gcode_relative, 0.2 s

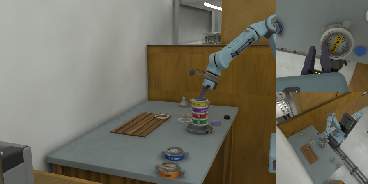R 504 70 185, 39 23 -89, 29 -95 -12, 16. Base. Camera 182 1540 505, 40 -90 -19, -91 -40 -2

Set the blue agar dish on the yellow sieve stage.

G91 G1 X1.0 Y-2.7 Z0.0
